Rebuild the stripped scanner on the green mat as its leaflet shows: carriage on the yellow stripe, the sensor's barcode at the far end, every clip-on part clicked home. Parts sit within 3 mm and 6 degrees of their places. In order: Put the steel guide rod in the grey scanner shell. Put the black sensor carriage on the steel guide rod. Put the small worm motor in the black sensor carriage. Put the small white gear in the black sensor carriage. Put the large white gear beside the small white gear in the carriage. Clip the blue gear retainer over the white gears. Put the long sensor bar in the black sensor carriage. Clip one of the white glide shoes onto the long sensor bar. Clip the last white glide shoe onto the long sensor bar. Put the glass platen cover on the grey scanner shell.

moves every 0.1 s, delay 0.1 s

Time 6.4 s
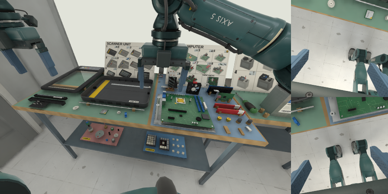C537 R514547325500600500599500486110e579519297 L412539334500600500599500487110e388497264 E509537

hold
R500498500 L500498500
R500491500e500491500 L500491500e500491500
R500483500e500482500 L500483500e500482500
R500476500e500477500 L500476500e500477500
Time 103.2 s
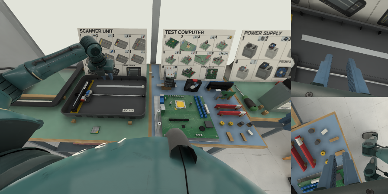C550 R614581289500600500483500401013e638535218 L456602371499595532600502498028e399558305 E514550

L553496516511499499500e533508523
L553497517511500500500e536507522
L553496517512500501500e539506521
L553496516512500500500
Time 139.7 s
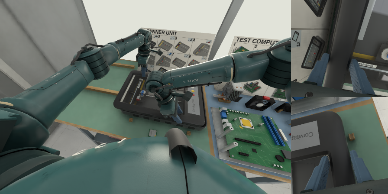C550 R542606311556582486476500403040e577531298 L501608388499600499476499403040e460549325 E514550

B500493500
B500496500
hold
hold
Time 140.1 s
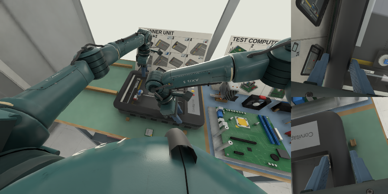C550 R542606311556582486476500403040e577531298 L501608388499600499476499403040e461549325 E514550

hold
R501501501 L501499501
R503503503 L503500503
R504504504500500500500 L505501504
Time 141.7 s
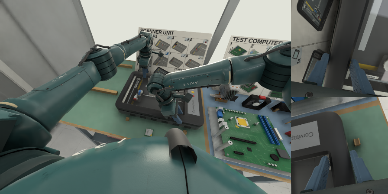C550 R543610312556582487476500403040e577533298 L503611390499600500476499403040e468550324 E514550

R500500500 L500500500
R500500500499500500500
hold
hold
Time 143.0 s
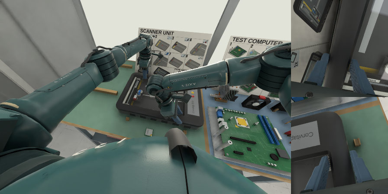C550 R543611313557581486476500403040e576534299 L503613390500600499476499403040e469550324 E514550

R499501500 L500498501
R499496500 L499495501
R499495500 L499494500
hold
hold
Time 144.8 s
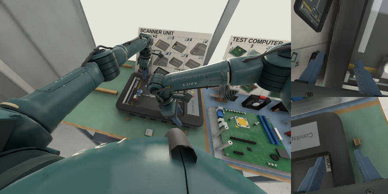C550 R543609312556582486475500403056e577532298 L503610390499600499475499403056e467548324 E514550

R508468499e508469494 L491464489500502500500
R514471499501498503500e516466490 L485469481500503500500
R519478498502496508500e530474485 L479478472500505500500
R525484496502494512500 L474486466500506500500e441501498
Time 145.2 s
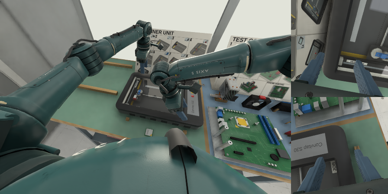C550 R548597312553584488477500403056e586520294 L499597384499600500472500404056e447547327 E514550

R532487496503493513500 L471488461499506500500e441502492
R538489495503493514500 L468489457499506500500
R541489494502493515500 L467489456499507500500
R541489494501492515500 L467489456499507500500
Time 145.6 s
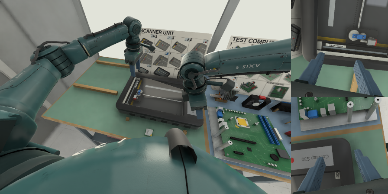C550 R559592310539592495486500401056e603517284 L488592370499600501465500406056e429548324 E514550

R541489494501492515500e552513446 L467489455499507500500
R541489493501493515500e545514443 L467489456499507500500
R539489493500493514500 L467489457499507500500
R536489494500493513500 L469490459499507500500
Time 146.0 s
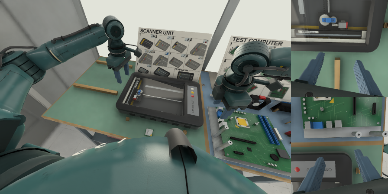C550 R576587308517598500497500400056e625521262 L474588351499600501455501410056e409548316 E514550

R528492496500495510500 L476492467499505500500
R520495497500497507500 L484495478499504500500
R510498498499498504500 L491498489
hold
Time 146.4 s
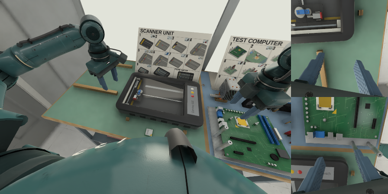C550 R588584306501600501505500400056e633525246 L464584338500600501449501414056e397546307 E514550

R500500500
hold
hold
hold
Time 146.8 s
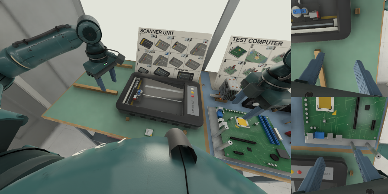C550 R589584305500600500506500400056e634525245 L463584337500600500448500415056e396546306 E514550

hold
hold
hold
hold
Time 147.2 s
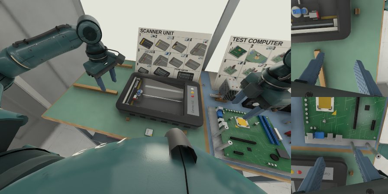C550 R589584305500600500506500400056e634525245 L463584337500600500448500415056e396546306 E514550

hold
hold
hold
hold
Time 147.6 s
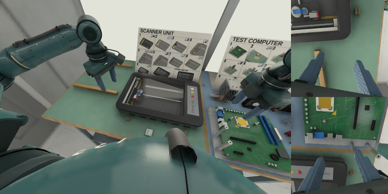C550 R589584305500600500506500400056e634525245 L463584337500600500448500415056e396546306 E514550

done
